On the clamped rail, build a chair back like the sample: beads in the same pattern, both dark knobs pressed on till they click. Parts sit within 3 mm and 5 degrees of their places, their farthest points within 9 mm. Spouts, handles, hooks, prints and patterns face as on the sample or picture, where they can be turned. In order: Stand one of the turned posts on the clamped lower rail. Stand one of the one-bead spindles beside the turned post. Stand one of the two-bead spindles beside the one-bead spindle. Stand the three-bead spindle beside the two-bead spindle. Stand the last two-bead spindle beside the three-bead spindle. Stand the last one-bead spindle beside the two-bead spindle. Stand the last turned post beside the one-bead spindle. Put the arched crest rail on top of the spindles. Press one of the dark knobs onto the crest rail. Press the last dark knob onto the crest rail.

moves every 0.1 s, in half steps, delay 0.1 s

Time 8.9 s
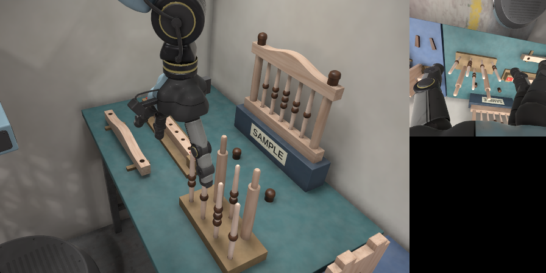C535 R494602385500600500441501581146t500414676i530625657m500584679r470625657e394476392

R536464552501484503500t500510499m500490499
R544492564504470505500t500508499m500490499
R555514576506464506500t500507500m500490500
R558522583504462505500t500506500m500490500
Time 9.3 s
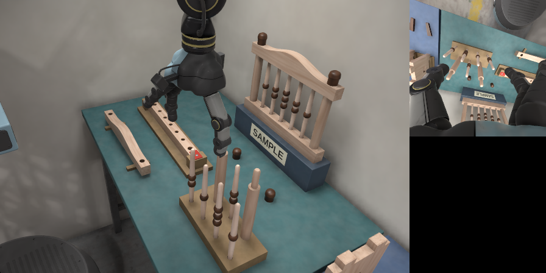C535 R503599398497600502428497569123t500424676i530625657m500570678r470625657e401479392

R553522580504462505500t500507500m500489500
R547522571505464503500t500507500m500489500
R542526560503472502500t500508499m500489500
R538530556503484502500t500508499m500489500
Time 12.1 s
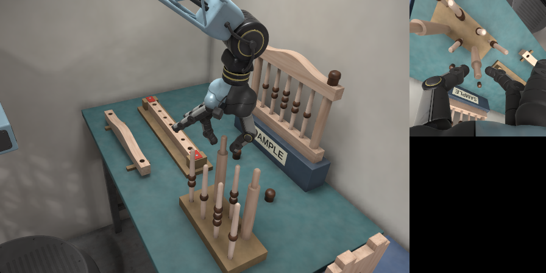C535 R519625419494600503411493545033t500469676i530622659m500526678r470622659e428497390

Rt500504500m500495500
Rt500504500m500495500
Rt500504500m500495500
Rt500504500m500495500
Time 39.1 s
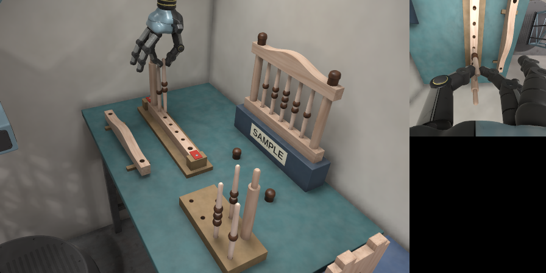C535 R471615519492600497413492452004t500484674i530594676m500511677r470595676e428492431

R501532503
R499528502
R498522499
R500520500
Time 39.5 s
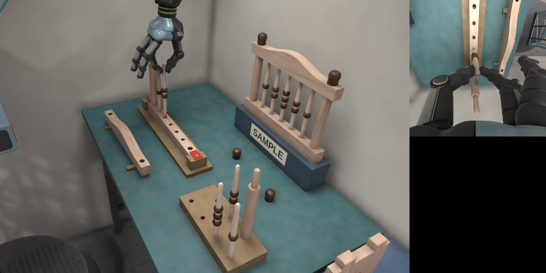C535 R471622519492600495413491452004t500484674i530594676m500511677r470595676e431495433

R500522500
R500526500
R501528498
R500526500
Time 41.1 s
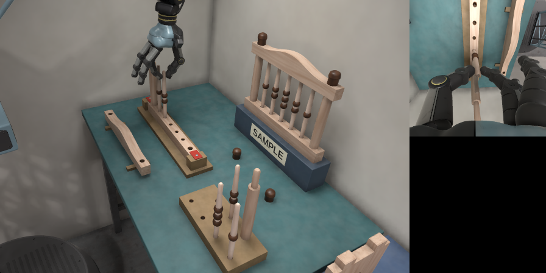C535 R471627519492600495413491452010t500482674i530594676m500515678r470595676e433497435

R500486500t500485501i500520489m500515500r500520488
R500466500t500490501i500519487m500510500r500519488
R505450484t500496501i500513491r500514490
R512442463t500500501i500509493r500509493
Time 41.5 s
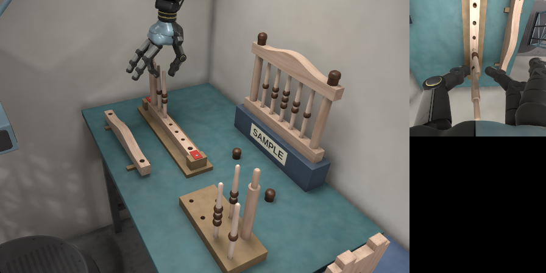C535 R471623519492600495413491452036t500469675i530615665m500528678r470615664e432495434

R524452434500504500500i500505496
R530472413499510502500t500501500i500502498
R537488398499520502500r500501499e480484439
R538496394500530500500i500502498r500501499
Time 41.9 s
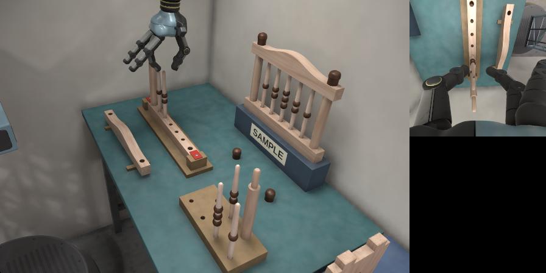C535 R476613504492600496410491457037t500469676i530623659m500529678r470624658e424489421

R538498394500532500500i500503497
R537500395498530499500
R538504394498528499500
R539504392500524500500i500504496
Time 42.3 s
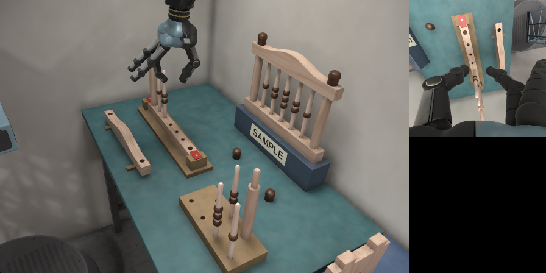C535 R484613481492600498403491479037t500469676i530622659m500529678r470624657e419485411

R539504392500522500500
R538504394498522499500
R537504395498524499500
R537504395498524499500
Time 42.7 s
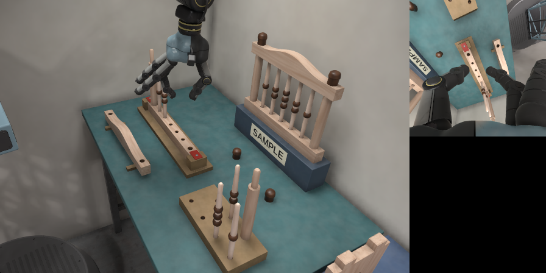C535 R491614460491600499401491494037t500469676i530622659m500529678r470624657e417485404

R538504394498522499500
R538504394498522499500
R538506394498526499500
R538506394498528499500
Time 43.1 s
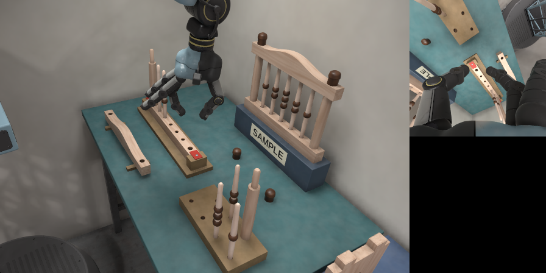C535 R499615437492600500401492511037t500469676i530622659m500529678r470624657e415486396

R536506397498532499500
R535506401499534497500
R533508405499532497500
R534510407498526499500
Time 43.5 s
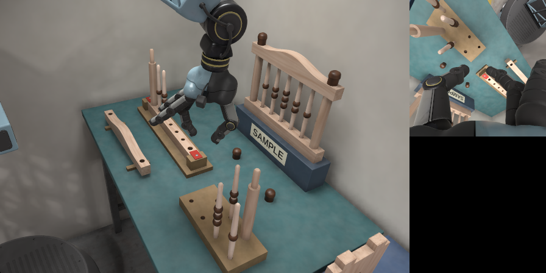C535 R508616412493600502407493537037t500469676i530622659m500529678r470624657e416489387

R532512411500516500500
R530516413e514528457
R524520430e514526464
R516520453498500499500e512520477
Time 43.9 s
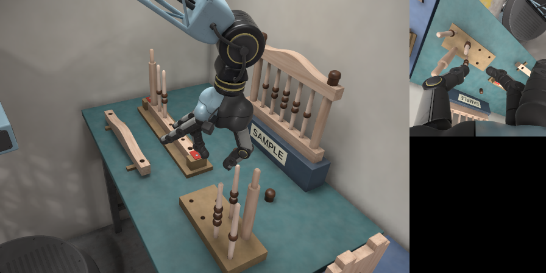C535 R515619392493600503412492546037t500469676i530622659m500529678r470624657e420495379

R509514479
R503506492
hold
R499500502
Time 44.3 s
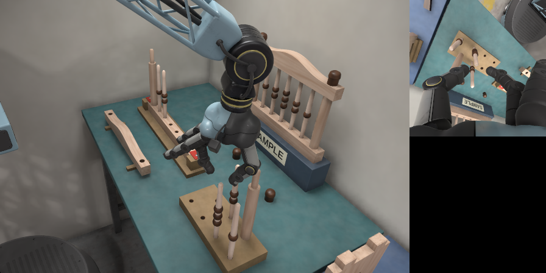C535 R517622388493600503411493546037t500469676i530622659m500529678r470624657e421497378

hold
hold
hold
R500512500t500503500i500503498m500499500
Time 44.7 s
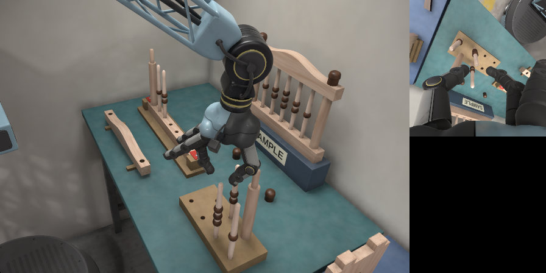C535 R516622388494600503411493546037t500469676i530622659m500529678r470624657e421497378

R497526501t500505500m500496500
R497538501t500505500
R500538500t500505500m500496500
R502534501t500505500m500496500
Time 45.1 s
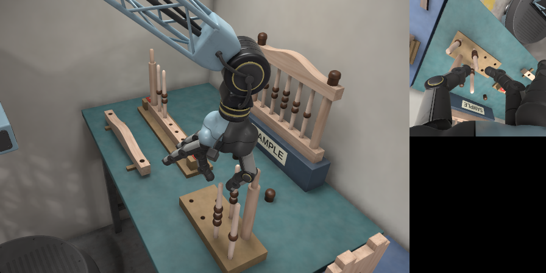C535 R516628388493600503412493546029t500473676i530624657m500526678r470624657e422498377

R500528500t500505500m500496500
R500514500t500505500m500496500
Rt500505500m500496500
Rt500505500m500496500
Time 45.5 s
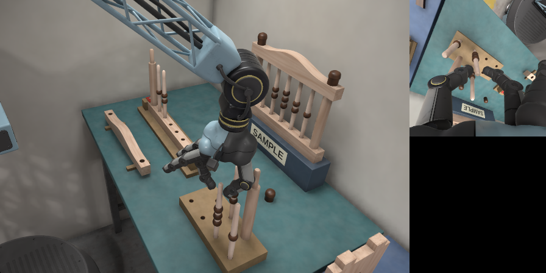C535 R516633388493600503411493546018t500480676i530625657m500521678r470624657e425501376

Rt500505500m500496500
Rt500505500m500496500
Rt500505500m500496500
Rt500501500m500501500
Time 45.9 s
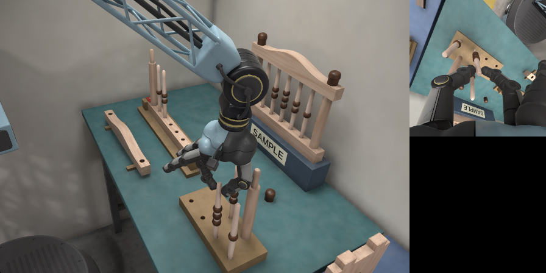C535 R516633388494600503411493546009t500485676i530625657m500517678r470624657e425501376

Rt500512494i500497503m500481491r500497503
Rt500525486i500493506m500462478r500493506
Rt500533479i500493506m500450466r500493506
R499498502t500532480i500492506m500452467r500492506
R500480500t500531481i500492506r500492506
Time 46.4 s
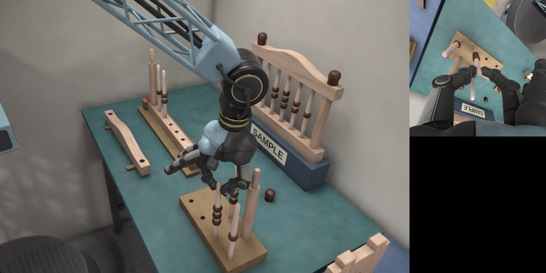C535 R516633388494600503411493546004t500487674i530618662m500515676r470618662e425501376

R498460503i500492506m500452468r500492506
R491446525i500492505r500492505
R483444551i500492505r500492505
R474454576500492500500i500492505r500492505
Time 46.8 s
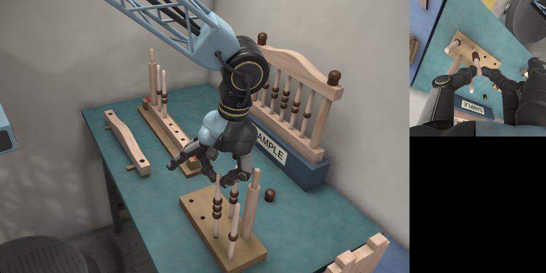C535 R516626390494600503411493546004t500488674i530610669m500515676r470610669e422497378

R469470592500484500500i500492505r500492504
R466480600499474502500
R466484604501466503500
R465486606502466501500i500499500r500495502
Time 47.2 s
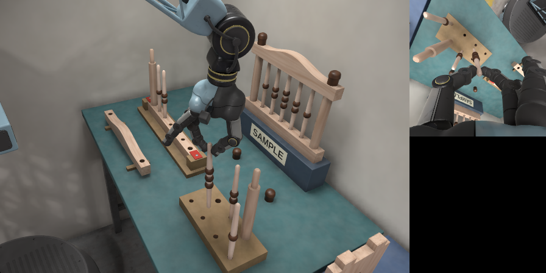C535 R510618409494600501407494536004t500488674i530600674m500515676r470599674e417490387

R465488606502470501500
R464490608502472501500
R464490608501472503500i500497501
R464490608501474503500
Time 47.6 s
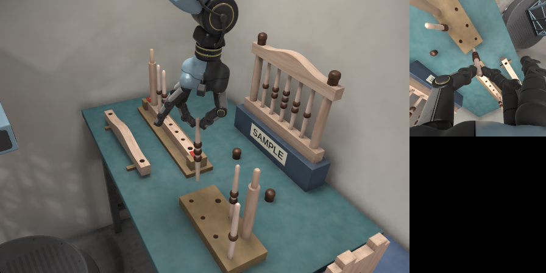C535 R502616432493600500401493513004t500488674i530599675m500515676r470595676e416487394

R464492608502474501500
R465492606500474500500i500498501e507498530
R464490608500474500500
R464492608502472501500
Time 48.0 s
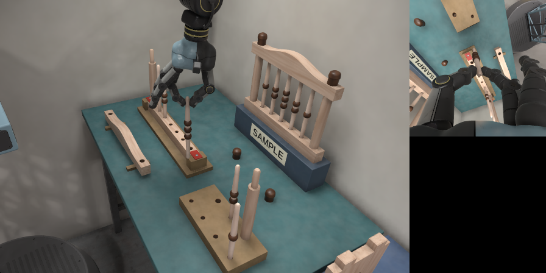C535 R494614455492600498401492493004t500488674i530596676m500515676r470595676e417485402

R465492606502470501500
R466494600502466501500
R470496595502464501500
R470498590502468501500
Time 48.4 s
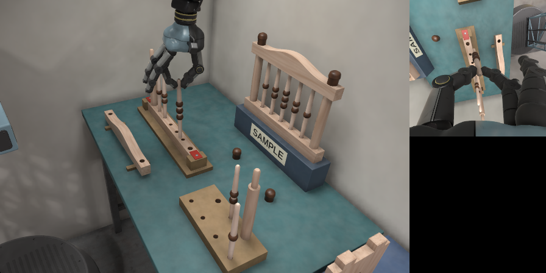C535 R487612478492600497405492470004t500488674i530595676m500515676r470595676e420486411

R470498587502474501500
R468500589502484501500
R471506586
R478512567
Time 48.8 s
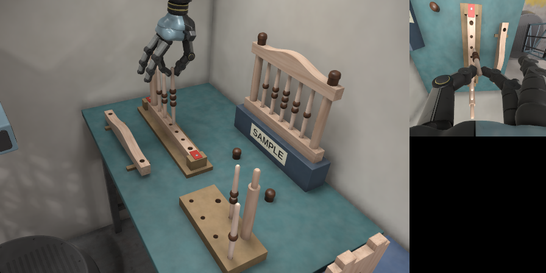C535 R480612500492600496413491452004t500488674i530595676m500515676r470595676e426490422

R486516541
R494510517
hold
R500498500
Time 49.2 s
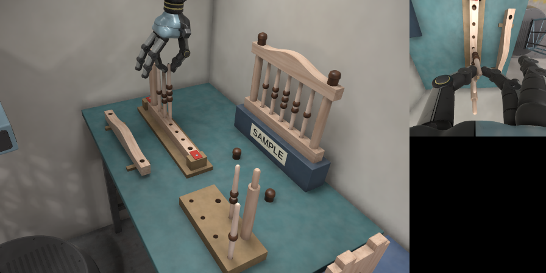C535 R477615508492600496413491452004t500488674i530595676m500515676r470595676e427491425

hold
hold
hold
hold
R502514504499500502500
